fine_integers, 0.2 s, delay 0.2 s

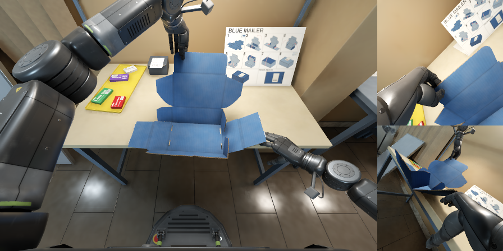R 372 -299 807, 39 35 -85, 63 56 53, 96, tips 15 -12 123, 21 104 125, 4 106 125, -13 106 122, -28 104 102. L 651 22 1052, -8 1 -100, -98 19 8, 0, tips 17 -45 120, 20 -58 124, 4 -57 124, -13 -56 121, -28 -57 109. Base. Head 0 49. Camera 106 -2 1335, 60 0 -80, 0 -100 0
37174,-29895,80712,11555,25764,7347,9600,1521,-1227,12290,2093,10392,12482,404,10614,12533,-1285,10640,12154,-2827,10447,10217,65113,2186,105181,19684,-23757,-997,0,1673,-4549,12050,1987,-5799,12439,368,-5720,12412,-1279,-5608,12126,-2795,-5692,10933,0,0,0,6,8514

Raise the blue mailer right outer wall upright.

37174,-29904,80708,11559,25766,7350,9544,1464,-1196,12295,2158,10574,12464,411,10589,12501,-1279,10661,12148,-2813,10450,10226,65125,2197,105175,19708,-23730,-989,0,1767,-6065,11372,1974,-4550,11953,464,-5233,12232,-1232,-5483,12090,-2800,-5539,10934,-1,-3,2,3,8514
